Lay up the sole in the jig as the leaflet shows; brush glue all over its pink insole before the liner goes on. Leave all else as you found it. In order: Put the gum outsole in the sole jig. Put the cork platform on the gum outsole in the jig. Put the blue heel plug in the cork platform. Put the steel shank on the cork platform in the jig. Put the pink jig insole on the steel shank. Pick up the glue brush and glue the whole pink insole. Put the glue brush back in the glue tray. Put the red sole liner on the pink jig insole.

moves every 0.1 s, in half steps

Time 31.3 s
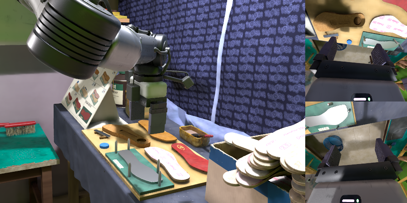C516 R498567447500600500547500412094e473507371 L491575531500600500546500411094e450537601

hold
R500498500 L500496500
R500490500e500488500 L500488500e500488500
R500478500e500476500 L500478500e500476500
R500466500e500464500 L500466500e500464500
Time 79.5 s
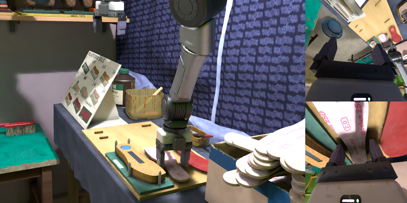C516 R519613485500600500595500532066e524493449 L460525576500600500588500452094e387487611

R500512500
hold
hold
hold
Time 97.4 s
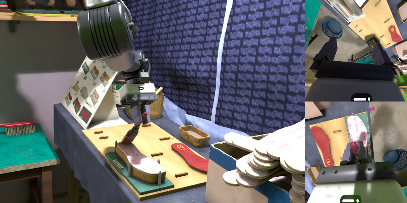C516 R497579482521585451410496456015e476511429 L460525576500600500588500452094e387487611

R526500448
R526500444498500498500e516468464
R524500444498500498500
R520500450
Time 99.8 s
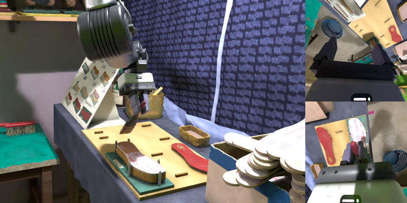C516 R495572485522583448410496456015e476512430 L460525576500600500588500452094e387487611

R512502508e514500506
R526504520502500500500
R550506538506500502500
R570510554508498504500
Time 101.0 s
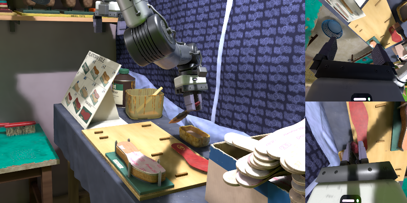C516 R540578518518591463411499454015e498518460 L460525576500600500588500452094e387487611

R588518567510498504500e539496580
R582530563510498502500e533494580
R556552544508498500500
R530570524
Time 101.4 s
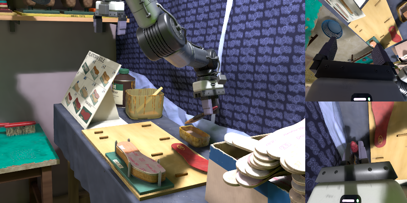C516 R554586529516594469412500453015e505517477 L460525576500600500588500452094e387487611

R508572508502500500500
R500560502
R498544500
R498532500
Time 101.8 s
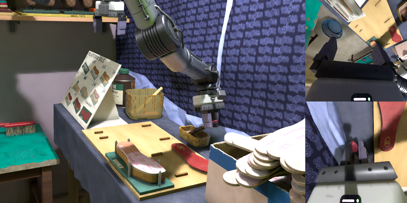C516 R555598530516594469412500453015e504518485 L460525576500600500588500452094e387487611

hold
R500504498
hold
hold
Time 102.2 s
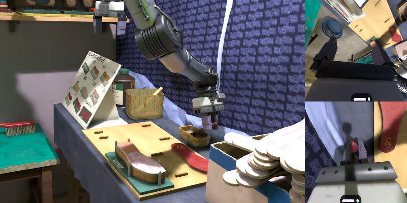C516 R555599530516594469412500453015e504518486 L460525576500600500588500452094e387487611

R500486502
R500468500
R500444498
R496426492
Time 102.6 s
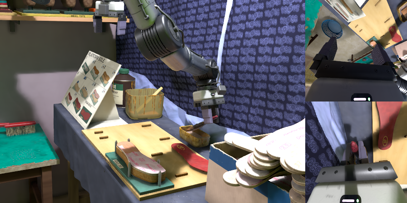C516 R555593530517594469412500453015e504518482 L460525576500600500588500452094e387487611

R478426476496500500500e504494436
R456438454494500500500e495494422
R434460434492502498500e479498414
R425478423490502498500e469500412
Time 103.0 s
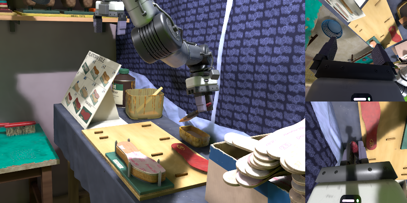C516 R545579520518592466412500453015e503517467 L460525576500600500588500452094e387486611

R421490419490502498500e465498414
R421490417490502498500
R421490417490502498500
R421490419488500498500
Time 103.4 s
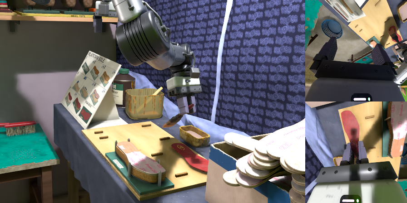C516 R529577503519589459411498454015e495516449 L460525576500600500588500452094e387487611

R421490419488500496500e461482426
R421488419490502496500e462476428
R423488417490502498500e460474430
R423488419490502498500e458472434
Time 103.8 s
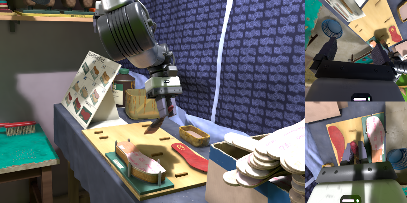C516 R512574486521586453411497455015e486511434 L460525576500600500588500452094e387487611

R426490427490502498500e460472442
R436494436492502498500e464474452
R456512456494500498500
R474530474
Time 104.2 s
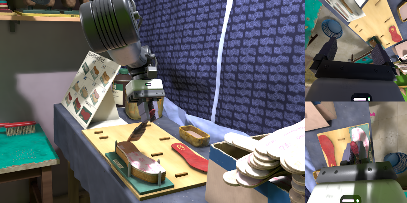C516 R501574475522583449410497456015e479506424 L460525576500600500588500452094e387487611

R490532490498500500500
R498524496
R506512490498500500500
R510504478498500498500
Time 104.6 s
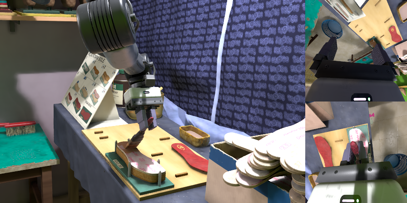C516 R501580473522582447410496456015e477507424 L460525576500600500588500452094e387487611

R514498464498500498500
R520498454498500498500e512474474
R526500450e516468472
R532500446e516466472
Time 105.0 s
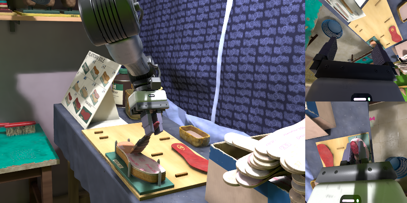C516 R505579463523581447410497456015e479502419 L460525576500600500588500452094e387487611

R534500446498500500500e514468474
R536498448e516470476
R534498452e514472480
R532498456498500498500e512474482
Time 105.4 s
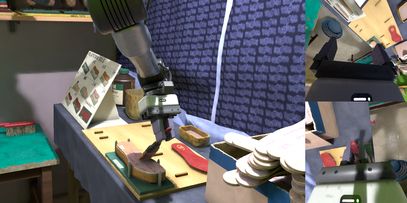C516 R512579453523581446410496456015e482496414 L460525576500600500588500452094e387487611

R524500464e510480486
R516500476
R500500498
R486500522498500500500
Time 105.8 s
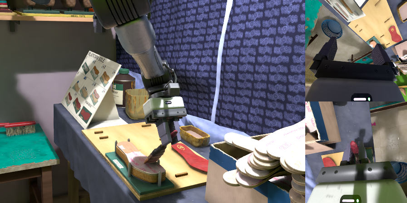C516 R515579449524580445410497456015e483493412 L460525576500600500588500452094e387487611

R470500542
R464500552498500498500
R460500556e486534528
R462500556e490534530
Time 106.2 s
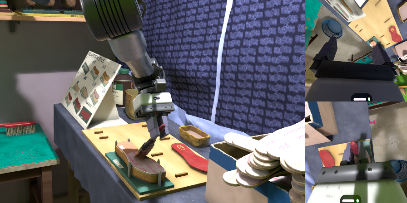C516 R507579460525579444410497456015e480499417 L460525576500600500588500452094e387487611

R470500548498500500500
R476502534
R480500516500498496500
R482500500502494492500
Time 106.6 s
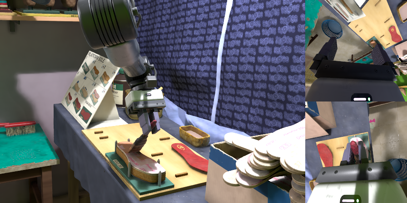C516 R502579466527579444411498455015e478504421 L460525576500600500588500452094e387487611

R480500490504492492500
R482500486504492492500
R494500478
R508500468498498498500
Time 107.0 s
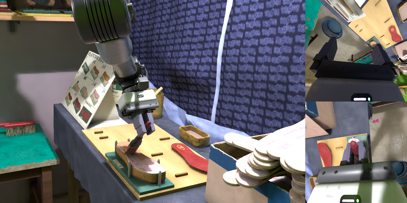C516 R500579463532579447413503451015e476502418 L460525576500600500588500452094e387487611

R520500452e514470476
R524500442498500498500e516462472
R526500436e514460470
R526500438e512462472
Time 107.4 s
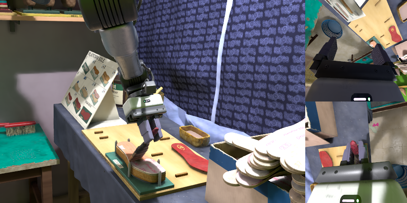C516 R505579451533578446413503451015e479495412 L460525576500600500588500452094e387487611

R524500448498500500500
R520498464
R504498494
R488500522498500498500
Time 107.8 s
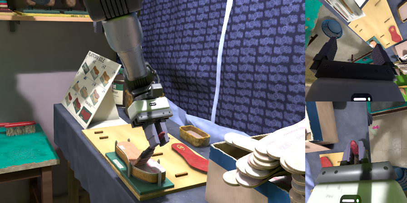C516 R507579446533577446413503451015e480490409 L460525576500600500588500452094e387487611

R476502546
R474500558e492538528
R474500562e494540532
R478500562
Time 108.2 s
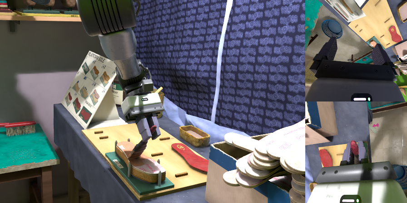C516 R502579457534576445413504451015e478497414 L460525576500600500588500452094e387487611

R478500554498500500500
R484498542
R492492522
R498484506
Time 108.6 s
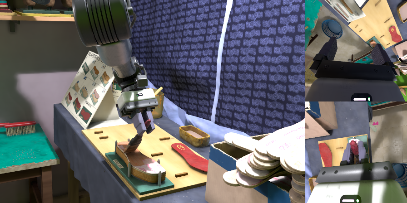C516 R499578464534576444413503451015e476503419 L460525576500600500588500452094e387487611

R500474498
R500468498
R500472500e510486490
R502480500
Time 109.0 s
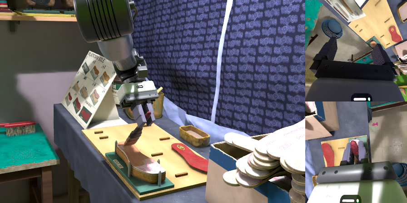C516 R499573464534576444413503451015e477501417 L460525576500600500588500452094e387487611

hold
R500498500
hold
hold
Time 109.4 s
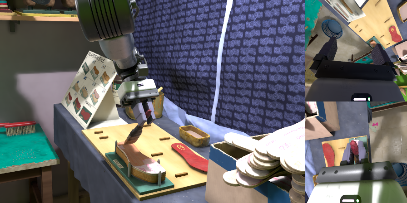C516 R499572464534576444413503451015e477500417 L460525576500600500588500452094e387487611

R510500512
R522502526502500502500
R542506548506500504500
R556510566506502504500e532532548
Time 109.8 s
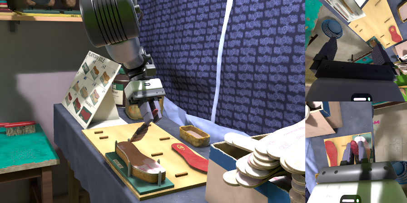C516 R505573471533578446413503451015e479503420 L460525576500600500588500452094e387487611

R567510580508502504500e540538562
R573510587508500504500e542538568
R573510587508500506500e542534570
R573510587508500506500e541530574
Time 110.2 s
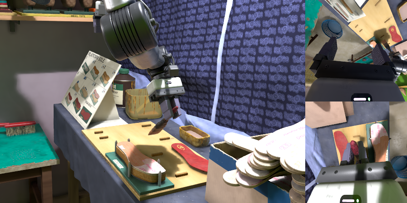C516 R520575488529581449412502452015e488511434 L460525576500600500588500452094e387487611

R573510589508500506500e539528578
R573512587508500506500e537524580
R573512587510500504500e537520582
R573510587510500504500e537514586
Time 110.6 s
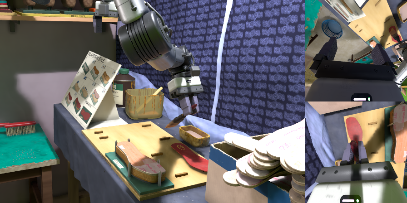C516 R535577506526585454412501453015e496516451 L460525576500600500588500452094e387487611

R571510586508500506500e537510590
R571512586508500506500e535506594
R571518584508500504500e531502596
R563528576508500504500e527498596
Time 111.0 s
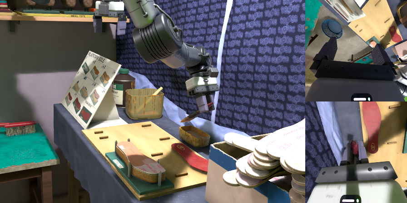C516 R550581524522588458412500453015e503517471 L460525576500600500588500452094e387487611

R544552554506500504500
R524570530
R506572510
R500560502
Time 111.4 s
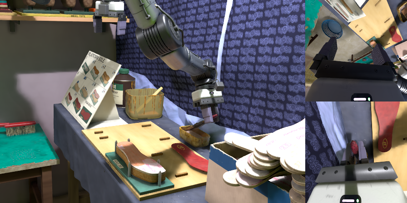C516 R555594530521589460412499453015e504517486 L460525576500600500588500452094e387487611

R500542498
R500528498
R498514500
R498506500
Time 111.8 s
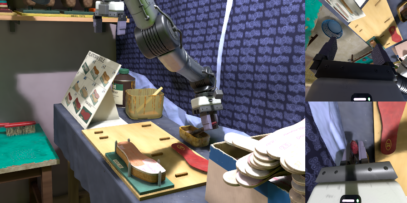C516 R555599530521589460412500453015e503518490 L460525576500600500588500452094e387487611

hold
hold
R500486500
R500466500
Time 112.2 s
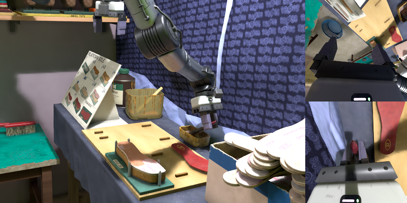C516 R555597530521589460412500453015e503518490 L460525576500600500588500452094e387487611

R500440498
R494422492e510496444
R472426474498500498500e503498426
R450440452494500496500
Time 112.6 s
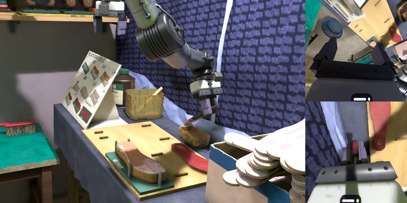C516 R553584528522589460412501453015e504517478 L460525576500600500588500452094e387487611

R428464432492500496500
R419480421492500496500
R419490415492500496500e463496406
R421492411492500494500e465490408
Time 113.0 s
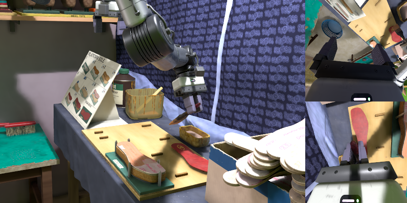C516 R535578510526586455412501452015e498518459 L460525576500600500588500452094e387487611

R429490408492500494500e465482408
R435490402492500496500e465478410
R443490398492500496500e469470410
R449492396492500494500e471464412
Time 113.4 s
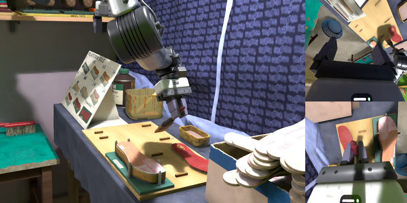C516 R522576490529582451412502452015e491513440 L460525576500600500588500452094e387487611

R453490394492500494500e471456414
R453490394492500496500e471450418
R453490394494500496500e471446422
R453492396494500496500e471444426
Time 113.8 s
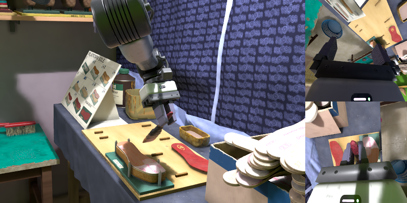C516 R512574468532579447413503451015e485503423 L460525576500600500588500452094e387487611

R457492400494500496500e470446434
R461496410494500496500e474450446
R472512436
R482528462496500498500
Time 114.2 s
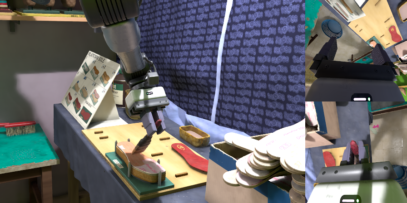C516 R505575452534576445413504451015e479493411 L460525576500600500588500452094e387487611

R492532484498500500500
R498526494
R506512486498500500500
R512502476
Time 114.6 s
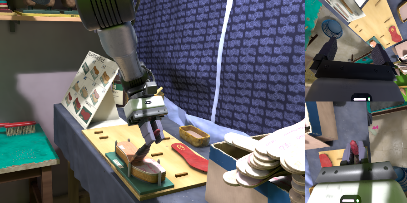C516 R505579450534575444413503451015e477495412 L460525576500600500588500452094e387487611

R522498462498500498500
R532500454498500498500e518472484
R540500452e524470486
R544498454e524472488
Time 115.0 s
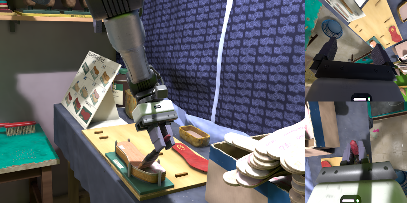C516 R512579440535574443413503451015e481489409 L460525576500600500588500452094e387487611

R540498464498500500500e518480492
R530500476e514488496
R506500496e504500500
R484500514500500498500e492510504
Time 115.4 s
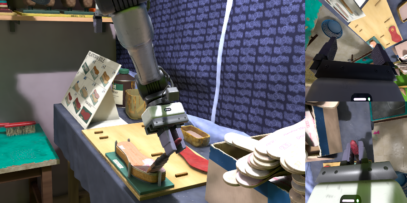C516 R517579436535574442413503451015e483487408 L460525576500600500588500452094e387487611

R466500528498500498500e484518508
R462500534e482522510
R466500534e484522510
R476500526
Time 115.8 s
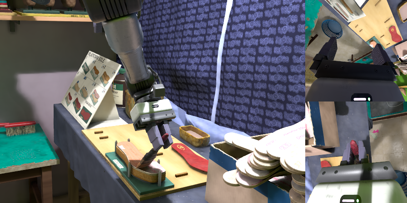C516 R509579443535573442413503451015e480491410 L460525576500600500588500452094e387487611

R496500506498500498500
R514500484
R530500468
R538500464
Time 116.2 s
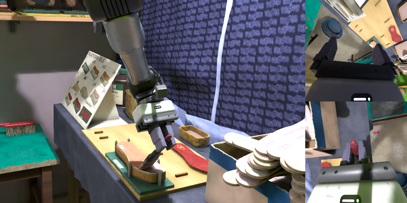C516 R512579440536572441413503451015e480490409 L460525576500600500588500452094e387487611

R536500468498500500500e522482494
R530500476
R524500490496504502500
R520500502496506506500
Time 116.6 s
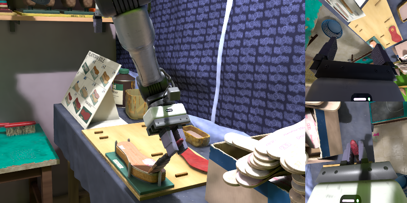C516 R519579435534571439412501452015e484488409 L460525576500600500588500452094e387487611

R518498512496508506500
R516498512496508506500
R504500516496506504500
R490500526
